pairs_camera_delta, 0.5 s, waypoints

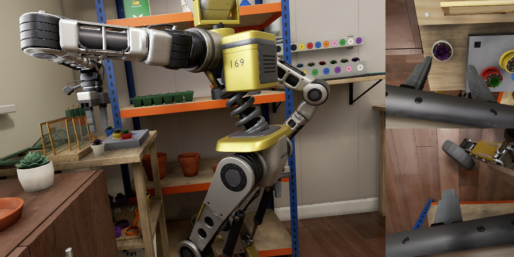R 369 286 1125, 10 99 2, -97 10 -20, 0. L -319 -6 884, 10 98 17, 24 -19 95, 60. Base. Camera 1033, -10 -98 -17

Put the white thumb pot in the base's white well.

R: position x=+0 y=+0 z=+0 grip=+1 | L: position x=-7 y=+27 z=-11 rotation rx=-0.3 ry=+0.0 rz=-0.2 | base forward=+0 left=+0 turn_left=+0.0
